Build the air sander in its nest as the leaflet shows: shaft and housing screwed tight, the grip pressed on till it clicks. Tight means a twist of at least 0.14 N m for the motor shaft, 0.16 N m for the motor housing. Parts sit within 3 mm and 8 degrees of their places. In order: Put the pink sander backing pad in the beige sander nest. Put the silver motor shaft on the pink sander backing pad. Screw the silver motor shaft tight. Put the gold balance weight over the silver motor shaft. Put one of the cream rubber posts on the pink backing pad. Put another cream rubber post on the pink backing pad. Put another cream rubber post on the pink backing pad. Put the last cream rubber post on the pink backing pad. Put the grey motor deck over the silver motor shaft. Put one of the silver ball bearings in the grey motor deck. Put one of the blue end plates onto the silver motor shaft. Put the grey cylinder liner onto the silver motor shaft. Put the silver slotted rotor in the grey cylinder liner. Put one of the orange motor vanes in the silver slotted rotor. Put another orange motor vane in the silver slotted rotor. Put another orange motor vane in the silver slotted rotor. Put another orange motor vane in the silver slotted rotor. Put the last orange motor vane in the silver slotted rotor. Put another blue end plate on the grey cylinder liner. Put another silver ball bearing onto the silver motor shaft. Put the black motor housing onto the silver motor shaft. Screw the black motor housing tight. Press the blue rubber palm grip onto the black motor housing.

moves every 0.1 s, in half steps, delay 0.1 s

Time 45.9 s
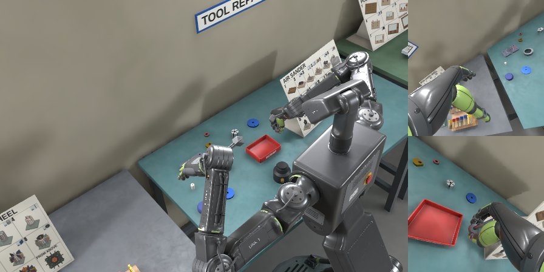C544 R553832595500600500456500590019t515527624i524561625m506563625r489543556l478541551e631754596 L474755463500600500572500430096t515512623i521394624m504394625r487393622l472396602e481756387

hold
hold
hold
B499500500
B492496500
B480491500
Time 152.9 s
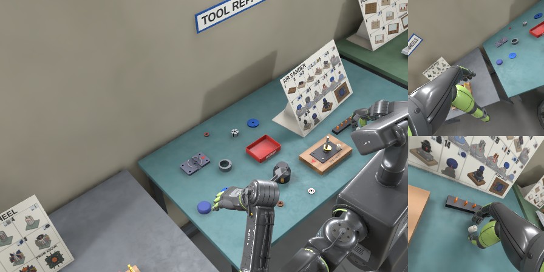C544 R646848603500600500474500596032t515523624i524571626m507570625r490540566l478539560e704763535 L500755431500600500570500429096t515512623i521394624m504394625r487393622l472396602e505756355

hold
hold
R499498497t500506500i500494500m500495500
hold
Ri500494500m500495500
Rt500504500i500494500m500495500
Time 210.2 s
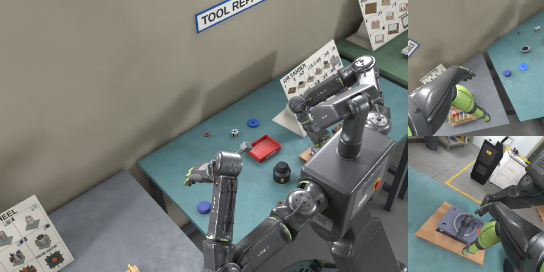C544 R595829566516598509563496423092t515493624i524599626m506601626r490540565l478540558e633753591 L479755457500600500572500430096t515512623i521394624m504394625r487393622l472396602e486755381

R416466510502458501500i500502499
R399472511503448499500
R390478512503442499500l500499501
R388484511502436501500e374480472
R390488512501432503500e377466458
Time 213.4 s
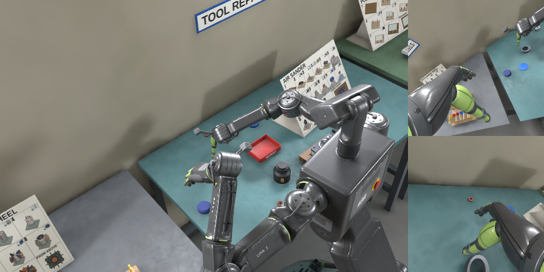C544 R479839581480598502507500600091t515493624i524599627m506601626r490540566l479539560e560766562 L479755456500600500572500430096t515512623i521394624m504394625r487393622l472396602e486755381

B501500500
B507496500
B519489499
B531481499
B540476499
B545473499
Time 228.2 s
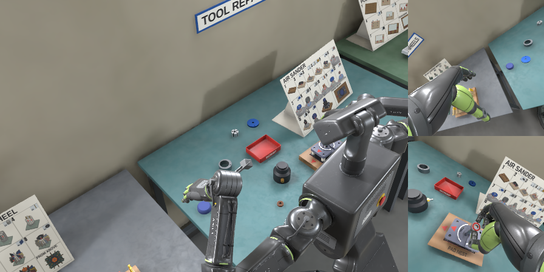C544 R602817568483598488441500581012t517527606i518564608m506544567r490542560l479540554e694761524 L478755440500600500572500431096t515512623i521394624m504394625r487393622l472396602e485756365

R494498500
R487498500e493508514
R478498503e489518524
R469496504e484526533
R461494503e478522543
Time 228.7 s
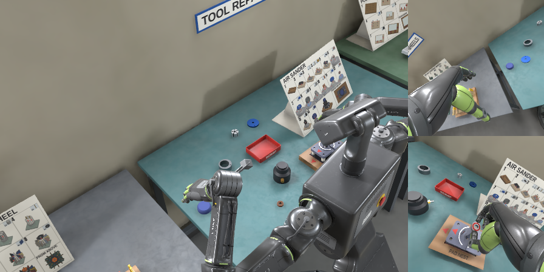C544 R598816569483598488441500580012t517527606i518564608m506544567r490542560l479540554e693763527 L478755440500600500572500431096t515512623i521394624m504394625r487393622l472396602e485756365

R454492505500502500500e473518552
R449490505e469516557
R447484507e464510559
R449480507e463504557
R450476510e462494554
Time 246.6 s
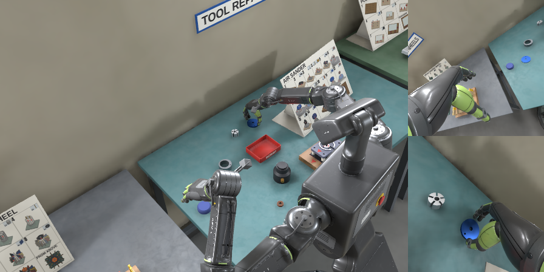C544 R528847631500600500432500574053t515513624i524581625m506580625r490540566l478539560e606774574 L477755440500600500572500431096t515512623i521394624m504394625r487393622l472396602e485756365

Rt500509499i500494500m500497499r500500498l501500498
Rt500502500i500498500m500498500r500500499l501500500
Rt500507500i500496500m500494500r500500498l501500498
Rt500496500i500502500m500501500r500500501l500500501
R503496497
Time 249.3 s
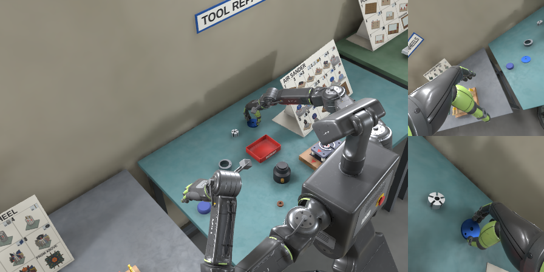C544 R527848631499600500432499574040t514519625i524572626m506575625r490540566l479539560e605775573 L477755440500600500572500431096t515512623i521394624m504394625r487393622l472396602e485756365

Rt500506500i500501500
Rt501506499i500497500m500499500
Rt501514497i499492499m500494499r500501498l500500498
Rt502522494i499487498m500490498r500500497l501500497
Rt502525493i499487497m500489497r500500497
Rr500500497l501501497
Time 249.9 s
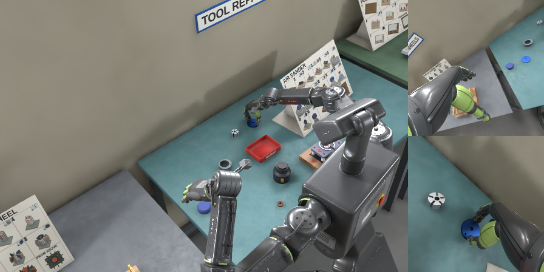C544 R527848631499600500433499574039t514520625i524572626m506575625r490540564l479539557e605775573 L477755440500600500572500431096t515512623i521394624m504394625r487393622l472396602e485756365

Rr500500497
Rr500500497l500500498
Rr500500497l500500498
hold
Rr500501497l500501498
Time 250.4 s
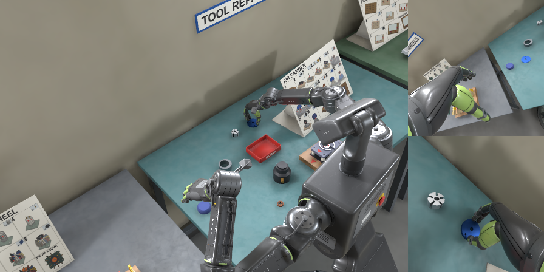C544 R527848631499600500433499574039t514520625i524572626m507575625r490540559l479540554e605775573 L478755440500600500572500431096t515512623i521394624m504394625r487393622l472396602e485756365

hold
hold
R503488499r499501499l500501499
R504476495498504499500
R506458489500508500500
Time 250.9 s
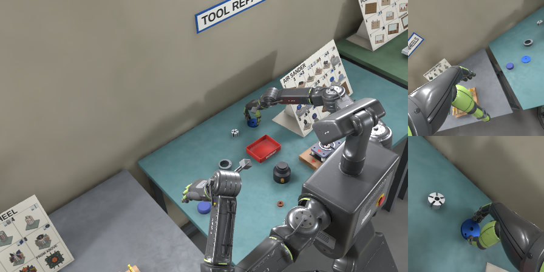C544 R527846630500600500433500575039t514520625i525572626m507575625r490542557l478542552e606774574 L477755441500600500572500431096t515512623i521394624m504394625r487393622l472396602e485756365

R512446479500512500500r500502499l500500499
R518438466500516500500
R524440456500520500500
R531442443500526500500
R537444432500530500500
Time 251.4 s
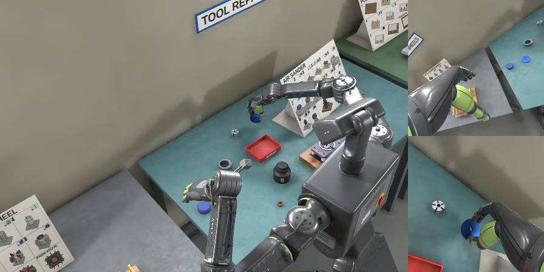C544 R532833622500600500445500583039t514520625i525572626m507575625r490543556l478542551e615766576 L478755440500600500572500431096t515512623i521394624m504394625r487393622l472396602e485756365

R543446426498534499500
R548452426498536499500
R550456426499536497500
R551460429499534497500
R552464431498534499500
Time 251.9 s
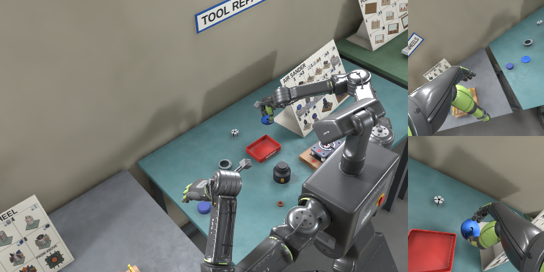C544 R544820603500600501474499596039t514520625i525572626m507575625r490543556l478542551e626759576 L478755440500600500572500431096t515512623i521394624m504394625r487393622l472396602e485756365

R556468433498536499500
R560470432499536497500
R566470434499536497500
R571472436496536499500e523486495
R577476438496534499500
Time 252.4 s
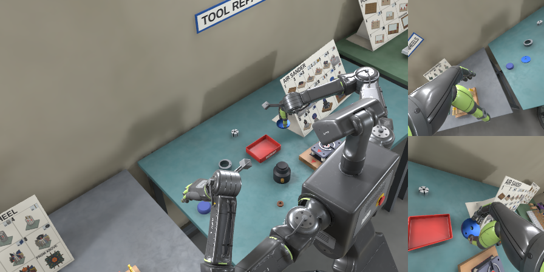C544 R559812585500600501507499600032t513523624i525575626m506567623r490543556l478542551e633757575 L477755440500600500572500431096t515512623i521394624m504394625r487393622l472396602e485756365

R581480444499532497500
R585484452499530497500
R580492465496526499500
R573502475496520499500
R553512487497514497500
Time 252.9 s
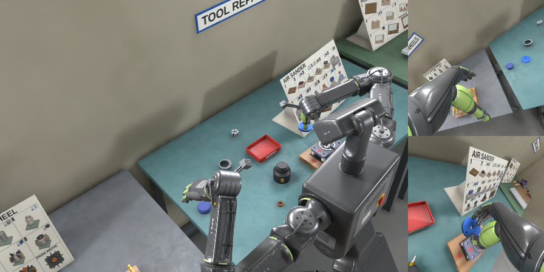C544 R580808573500600500533500594031t513525624i526577626m506565622r490543556l478542551e643756573 L478755440500600500572500431096t515512623i521394624m504394625r487393622l472396602e485756365

R534516495499510497500
R515512499
hold
hold
hold
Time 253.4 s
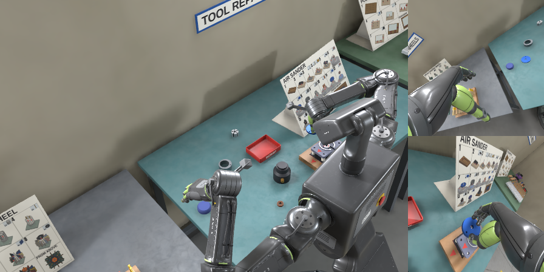C544 R586811572501600500539500592030t513525624i526577626m506565622r490543556l478542551e649758571 L478755440500600500572500431096t515512623i521394624m504394625r487393622l472396602e485756365

R503498499 B499499500
B492495500
B481487499
B471480499
B469479499
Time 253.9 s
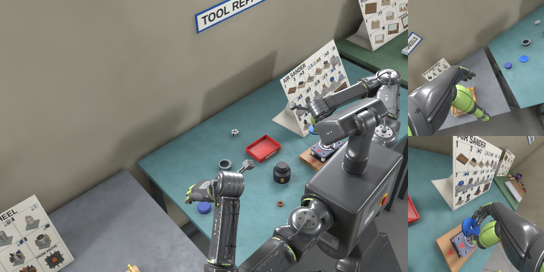C544 R594811571501600499539500592030t513525624i526577626m506565622r490543556l478542551e659758569 L484756439501600500572500431096t515512623i521394624m504394625r487393622l472396602e493756364

B476484500
hold
hold
hold
hold
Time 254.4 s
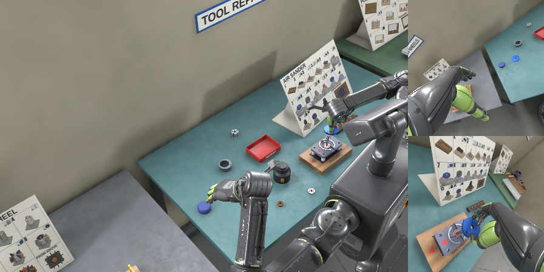C544 R603811569500600500539500592030t513525624i526577626m506565622r490543556l478542551e665758568 L494755438500600500572500430096t515512623i521394624m504394625r487393622l472396602e501756362

hold
hold
hold
hold
hold
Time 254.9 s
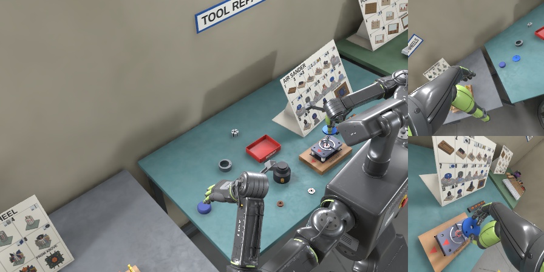C544 R603811569500600500539500592030t513525624i526577626m506565622r490543556l478542551e665758568 L494755438500600500572501431096t515512623i521394624m504394625r487393622l472396602e500756362

hold
R498510499
R501520498
R503524499
R503522499
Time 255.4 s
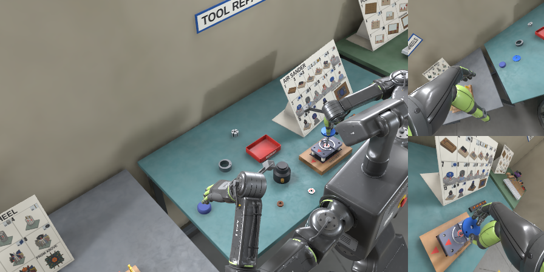C544 R602814569501600499539500592030t513525624i526577626m506565622r490543556l478542551e664759568 L493755438500600500572500430096t515512623i521394624m504394625r487393622l472396602e500756363

R502512501
hold
R501498498
hold
R501498498502502501500
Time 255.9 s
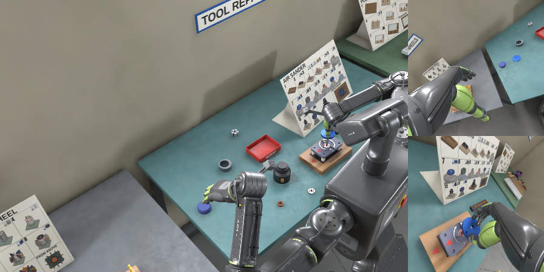C544 R602816569501600499539500592030t513525624i526577626m506565622r490543556l478542551e664759568 L493755438500600500572500430096t515512623i521394624m504394625r487393622l472396602e500756363

R502500494502504501500
R501502490502508501500
R500504489504510501500
R499506491504508501500
R502508494
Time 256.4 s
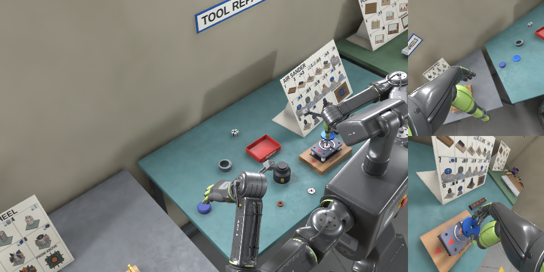C544 R602818567500600502545498589030t513525624i526577626m506565622r490543556l478542551e661760569 L493755438500600500572500430096t515512623i521394624m504394625r487393622l472396602e500756363

R503508499
R503508499
R503510499
R501510498
R500510500
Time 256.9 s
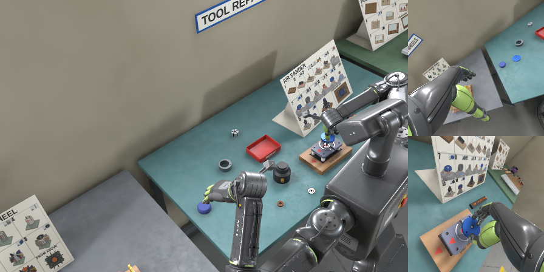C544 R602820567500600502545498589030t513525624i526577626m506565622r490543556l478542551e661761569 L493755438500600500572500430096t515512623i521394624m504394625r487393622l472396602e500756363

R500510500
R503510499
R503510499
R501510498
R500508500
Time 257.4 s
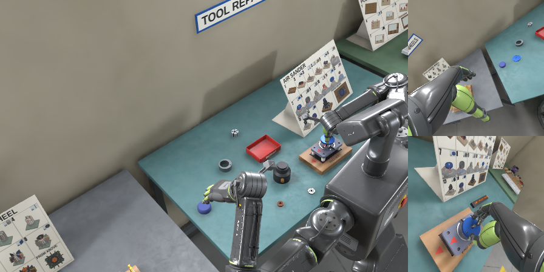C544 R602824567500600502545498589030t513525624i526577626m506565622r490543556l478542551e660763570 L493755438500600500572500430096t515512623i521394624m504394625r487393622l472396602e500756363

R502508501
R503510499
R501510498
R501510498
R500510500
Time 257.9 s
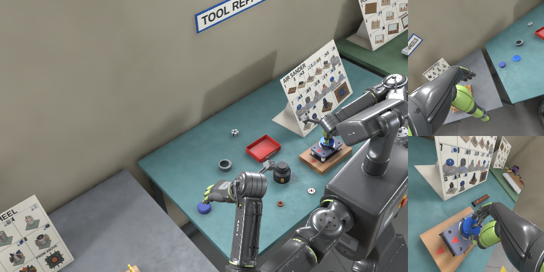C544 R602827567500600502545498589030t513525624i526577626m506565622r490543556l478542551e660764570 L493755438500600500572500430096t515512623i521394624m504394625r487393622l472396602e500756363

R500510500
R503508499
R503508499
R500510500
R500510500
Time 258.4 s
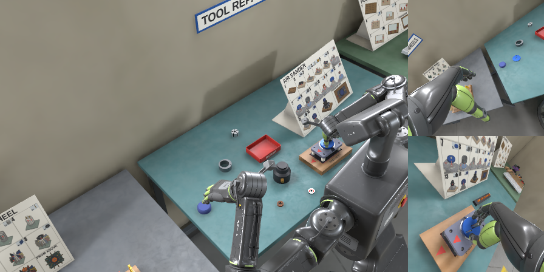C544 R602829567500600502545498589030t513525624i526577626m506565622r490543556l478542551e660765570 L493755438500600500572500430096t515512623i521394624m504394625r487393622l472396602e500756363

R501510498
R503508499
hold
R503498499
hold
hold
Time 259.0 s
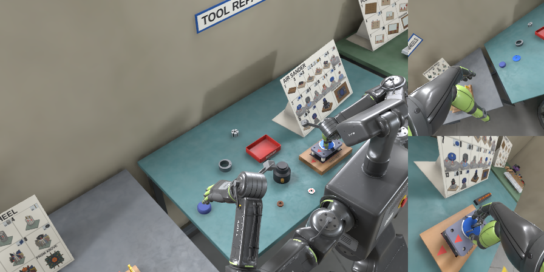C544 R602831567500600502545498589030t513526624i526577626m506565622r490543556l478542551e659765570 L493755438500600500572500430096t515512623i521394624m504394625r487393622l472396602e500756363

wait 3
Rt504517496i497483497m500502501
Rt503508498i497490498m500506502r500498503l501499503
Rt502494501i498499499m500513503r500498507l501498507
Rt502487501i499504499m500514502r500498506l500498505
Rt502486500
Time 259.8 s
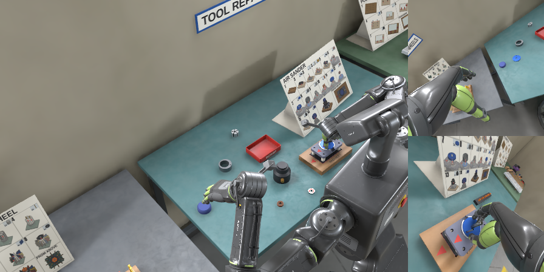C544 R602831567500600502545498589037t514523624i524577626m506574625r490541561l479540555e659765570 L493755438500600500572500430096t515512623i521394624m504394625r487393622l472396602e500756363

Rt501487500i500504500m500506501r500500502l500500502
Rt500496500m500502500r500500502
Rt500501500r500500502
R502496501r500500502l501500502
R502486501
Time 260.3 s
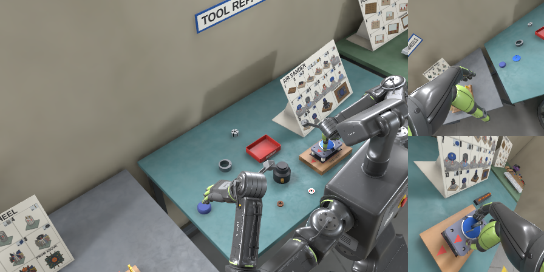C544 R602831567500600502545498589054t515512624i524581625m506582625r490541565l478539559e659765570 L493755438500600500572500430096t515512623i521394624m504394625r487393622l472396602e500756363

R500470500r500499501
R496454499500506500500r500499501
R489446500500510500500e481476506
R473452503498514499500e462468512
R456466505498516499500e442466513 Le500500500
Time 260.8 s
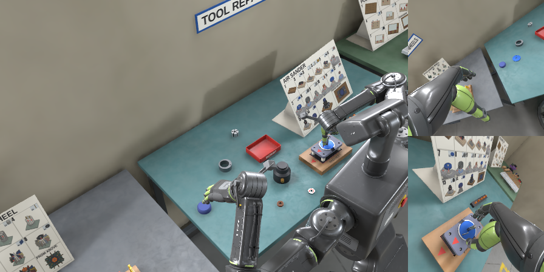C544 R600821568500600502549498587054t515512624i524581625m506582625r490540566l479539560e658762570 L493755438500600500572500430096t515512623i521394624m504394625r487393622l472396602e500756363

R439488506498518499500e416468515
R429510509498522499500e405472511 Le497504503
R422528510499526502500e392470504
R425544509499528502500e395478497 Le497504503
R435546509499524502500e409498493
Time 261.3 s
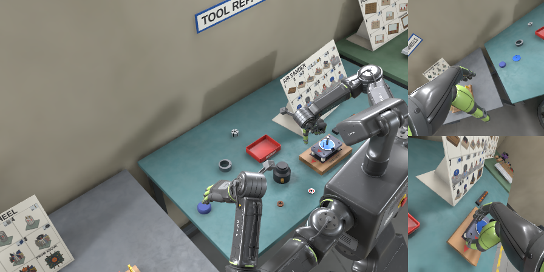C544 R582823570501600500567499575054t515512624i524581625m506582625r490540566l479539560e636754573 L493755438500600500572500431096t515512623i521394624m504394625r487393622l472396602e500755362

R453548507499518502500e434520494 Le497504503
R473540505499512502500
R489532502500508500500
R497514501
hold
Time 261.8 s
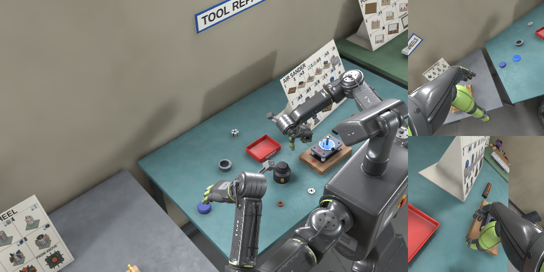C544 R572834571501600500576499565054t515512624i524581625m506582625r490540566l479539560e619757572 L493755438500600500572500430096t515512623i521394624m504394625r487393622l472396602e500756362

hold
hold
B501499504
B502496515
B505491530
B508487546
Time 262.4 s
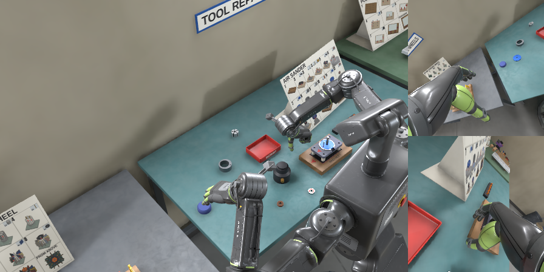C544 R568834571501600500574499567054t515512624i524581625m506582625r490540566l479539560e614757574 L493755435500600500574500433096t515512623i521394624m504394625r487393622l472396602e504756360

B510484558
B511482565
B512481569
B512481570
B512482565
